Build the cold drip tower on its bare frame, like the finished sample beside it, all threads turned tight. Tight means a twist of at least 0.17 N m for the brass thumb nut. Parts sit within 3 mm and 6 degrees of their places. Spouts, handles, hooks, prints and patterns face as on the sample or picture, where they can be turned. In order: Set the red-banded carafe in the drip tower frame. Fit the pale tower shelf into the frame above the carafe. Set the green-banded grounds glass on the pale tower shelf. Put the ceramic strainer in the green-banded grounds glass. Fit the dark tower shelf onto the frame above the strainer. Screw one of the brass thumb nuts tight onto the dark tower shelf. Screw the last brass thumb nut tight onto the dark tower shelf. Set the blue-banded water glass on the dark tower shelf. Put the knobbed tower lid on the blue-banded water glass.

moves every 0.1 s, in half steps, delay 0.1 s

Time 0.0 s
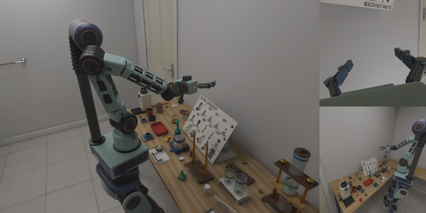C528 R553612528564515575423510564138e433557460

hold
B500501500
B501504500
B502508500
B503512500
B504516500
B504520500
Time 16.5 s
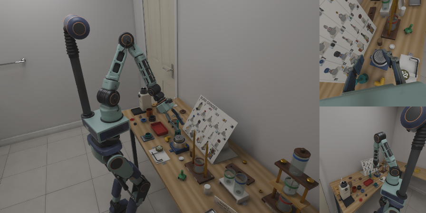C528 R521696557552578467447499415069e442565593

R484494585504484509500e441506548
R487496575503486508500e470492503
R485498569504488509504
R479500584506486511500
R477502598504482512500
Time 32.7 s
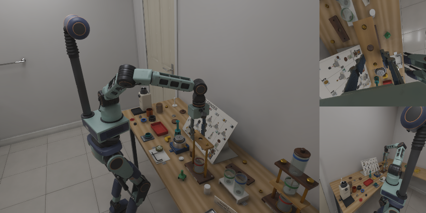C528 R545676496501600500409501459055e458589498

R500510500
hold
hold
R500514500
R500530500
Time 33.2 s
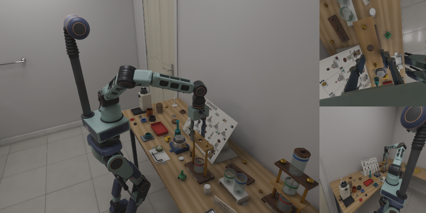C528 R545678496502600500409502459055e458590498

R500548500
R500558500
R500564500
R500564500
R500560500
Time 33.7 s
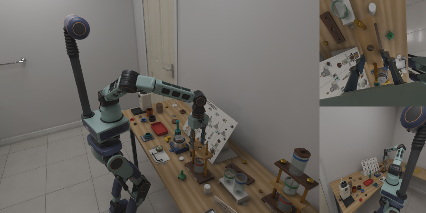C528 R545693496501600501409502459055e461595495

R500552500
R500538500
R500526500
R500516500
R500512500
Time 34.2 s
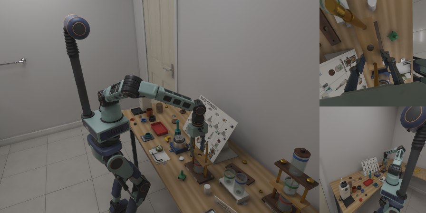C528 R545705496502600501409502459055e463600493

hold
R500504500
hold
hold
R500500500
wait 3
R500500500500500500513
hold
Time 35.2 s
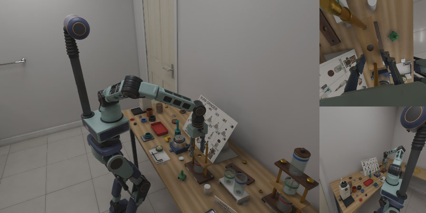C528 R545705496502600501409502459055e463600493

hold
hold
R500496500
R500482500
R502470499
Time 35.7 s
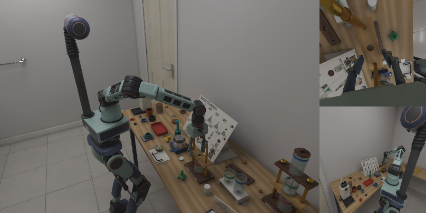C528 R545705496502600501409502459068e463600493

R506462498497500500500
R516462495490500497500
R532474493482502493500
R549488488477504490500
R565494483470504487500
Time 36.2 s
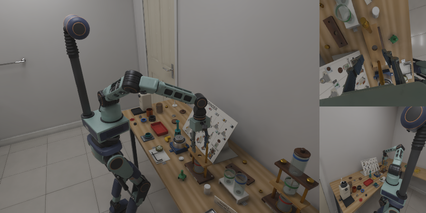C528 R550696495505599491409501460068e464596497

R575498480463504485503
R576502475461504485500
R573502464461506485500
R562504453461506485500
R554506442461504485500
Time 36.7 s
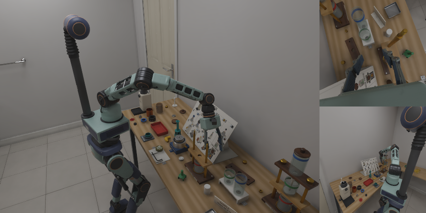C528 R570696487516590459407500464071e477597510

R546508432461504485500
R541510428463504485500
R534512436466502485500
R527514449472502489500
R517522467482502493500
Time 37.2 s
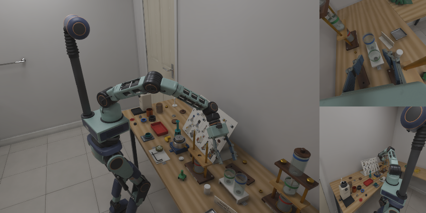C528 R582700469524567430405500468071e489608519

R508522481490500497500
R503514490
hold
hold
R498512497
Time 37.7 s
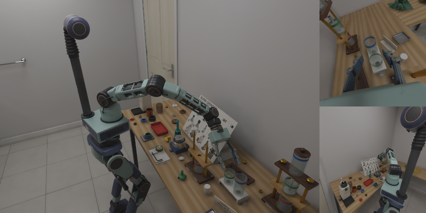C528 R583703466524564427405500468071e491612520

R495524494
R496538491
R498544491
R501544492
R502536493
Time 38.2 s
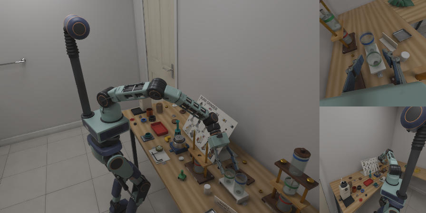C528 R582711464524564427405499468071e492616519

R502524493
R500518497
R502508499
R500502500
hold
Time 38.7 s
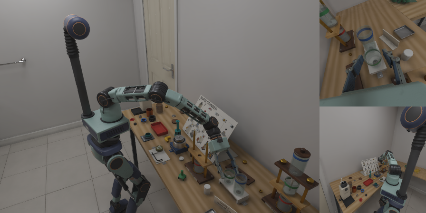C528 R583717463524564427405500468071e494621519

R499500498500500500473
hold
hold
hold
hold
hold
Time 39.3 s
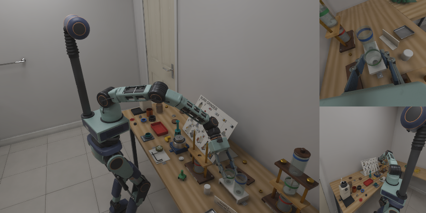C528 R582717463524564427405500468055e494621519

hold
hold
R500484500
R500466500
R500448503
R494440509
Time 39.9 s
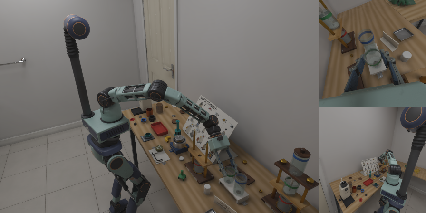C528 R583712463525564427405500468054e493618519

R485432527500498500500e476438501
R477426545500494500500e468424504
R468426557500492500500
R461434565500492500500
R458438570500492500500
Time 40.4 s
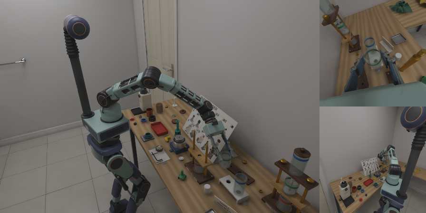C528 R577693474529564428407500463054e486600520

R452444572501492502500
R447452566500494503500
R440460553500494503500
R433472531501492502500e444444510
R427486510503490500500
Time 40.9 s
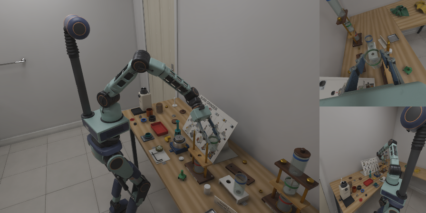C528 R562679491535563431411500455054e473580528

R432510497500492500500
R442528494500494500500
R464534495
R482530496501498502500
R494520499
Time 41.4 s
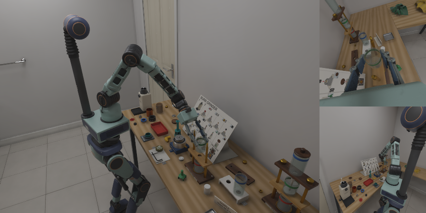C528 R547684490539564434414500449054e463572528

hold
hold
hold
R500510500497500500500
R501520502
R501524502
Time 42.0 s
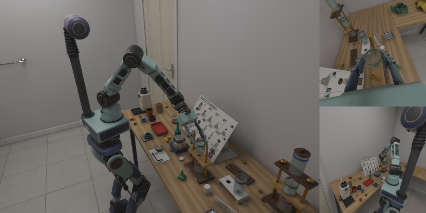C528 R547687490539563433414499449054e466574527

R500520500
R500518500e509514488
R500518500
R500514500
R500512500
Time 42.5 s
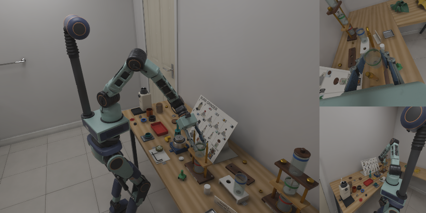C528 R547692490539563433414499449054e468577525

R500508500
hold
hold
R500502500500500500512
hold
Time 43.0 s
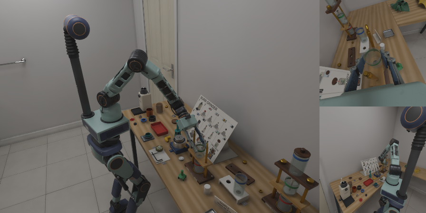C528 R547693490539563433414500449054e469578524

hold
hold
R498492507
R491482517
R485470527
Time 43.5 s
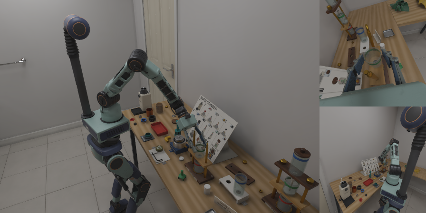C528 R546692492539563433414500449066e468577526

R480460533
R475456547500498500500
R473454566500492500500
R473462583500486500500e459462536
R474476598500480500500e464470532
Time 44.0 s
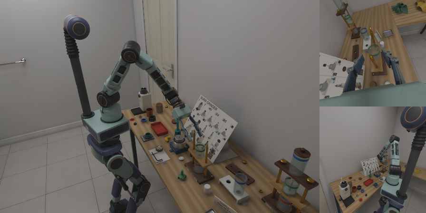C528 R540681505543563435416500445066e461569533

R476488601501474502500e470476533
R482496605500470503500
R486502607500468500500
R486506607500468500500
R486506607501470502500
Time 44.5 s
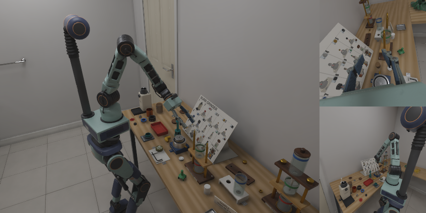C528 R535679534558563449434500425066e453562542

R487506608501468502500e496496518
R490506608501468502500e501500514
R491506607501468502500e506502518
R490506608500468500466e509502518
R491506610500468500500e513504517
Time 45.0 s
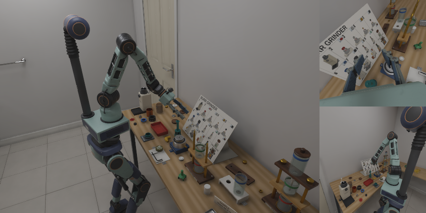C528 R531681564570564468460499408066e453561548

R490508608501468502500e518506517
R490508608501466502500e519508515
R490508608502466499500e522512516
R490508608502466499500e526514518
R490508608500466500500e528516517
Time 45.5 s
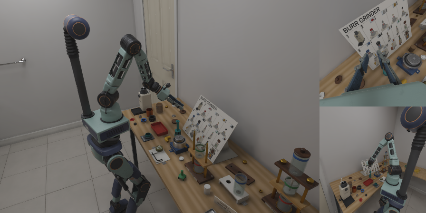C528 R528683594577563491489499401032e459564554

R490510608500466500500e531518517
R490510608501466502500e530520520
R490510608503466500500e533520520
R490512608502466499500e534524522
R490512608500466500500e534528522
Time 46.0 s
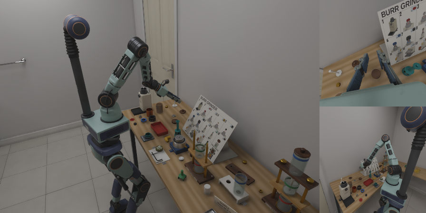C528 R525685624576563516521500402032e467569560

R490512608500466500500
R488514607501464502500
R488514607501464502500
R490514608502466499500e532536526
R488514607502466499500e535540526
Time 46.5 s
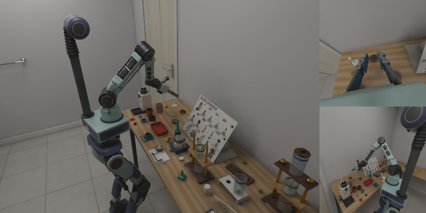C528 R522689654566564539551500414032e476577567

R490516606500466500500e531538527
R492518604500466500500
R490524606501468502500
R493534596501472502500
R496548581502476499500
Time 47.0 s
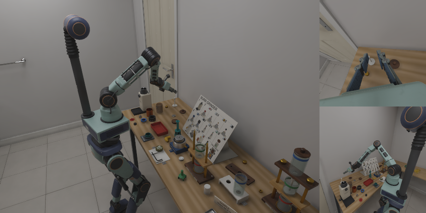C528 R520694683551563558575500434032e483588577

R502552556502482499500e534564525
R504544532e530554513
R504530512e518534504
Re507514500
R502502499
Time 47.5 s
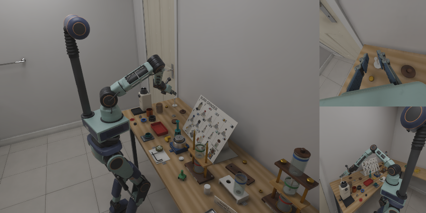C528 R520705694545563563581500442032e490602585

hold
R502500499500498500500
hold
hold
R507514502
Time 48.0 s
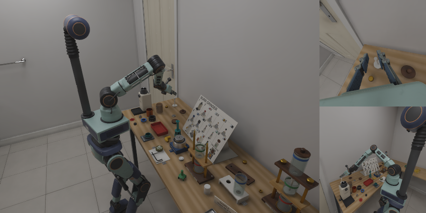C528 R520705694545563564582500442032e490602584

R514530502500502503500
R512542503
R509542506
R505536506
R501524504
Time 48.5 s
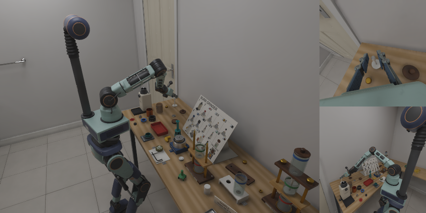C528 R523714695545564563581501442032e493609586

R501510502
R500504500
hold
R500500500500500500475
hold
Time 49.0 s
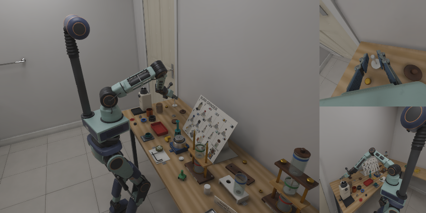C528 R523716695545563563581501442032e494612587

hold
hold
hold
hold
hold
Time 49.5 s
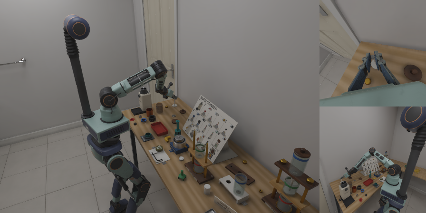C528 R523716695545563563581501442015e494612587

hold
R500482500
R500462497e491470492
R502442489e483450485
R503430478500502500500e478436474
R507428450500506500500e476428458
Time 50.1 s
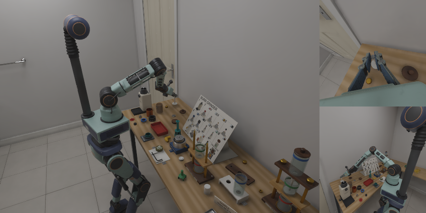C528 R523709694545563563581501442015e492606585

R513436422500510500500e476430443
R517448407500512500500e476438433
R516458402500514500500e475446431
R518464398500514500500e474450429
R518466395500514500500e469454430
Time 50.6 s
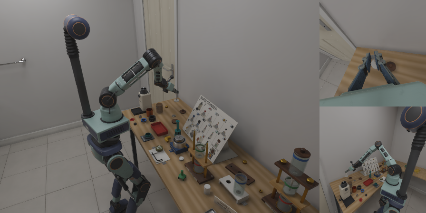C528 R526693674550563559576501434015e485588569

R520468394498514501500e465456431
R520468394498516501500
R520470394500516500500
R521472396500514500500
R523470395500514500500e450468438
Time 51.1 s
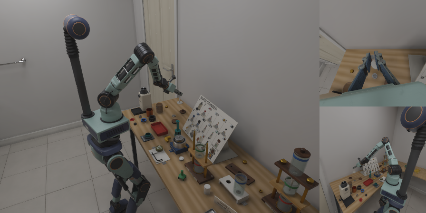C528 R531684645558564551566501425015e475575551

R520472394500514500500
R521474396500514500500
R523474395499514498500
R520476394500514500500
R520476394500514500500e446486453
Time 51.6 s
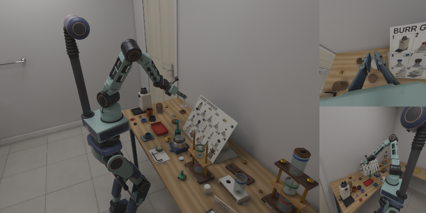C528 R537676616564564543555501417015e459567536

R522476393500514500500e448490454
R523478395500514500500e448492459
R523478395500514500500
R524478393499514498500
R524480393499512498500
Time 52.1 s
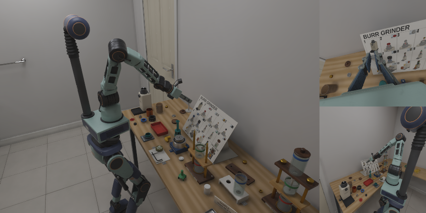C528 R543669583569564534543501410015e441564522

R526482395500512500500
R526480392500514500500
R526480392500514500500
R526482395499514498500
R524484393499514498500
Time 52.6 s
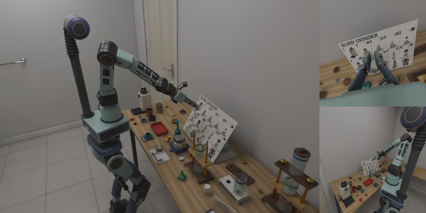C528 R549664557573564526533501406015e434565515

R522484393502514499500
R519482393502514499500
R515482391499514498500
R509482393499514498500
R499480393500516500500
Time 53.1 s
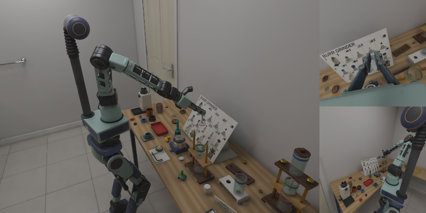C528 R555659527576563517521501402015e428568508

R487482391500518500500
R476486395500516500500
R466494400498516501500
R465512421498514501500
R472528446500510500500
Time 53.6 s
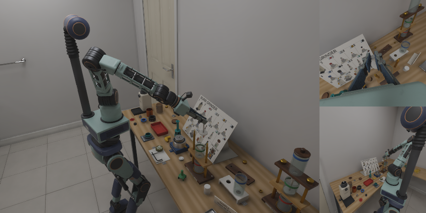C528 R550655498577563506506501400015e420569505

R483538468500506500500
R491538484
R498522497
R498506501
hold
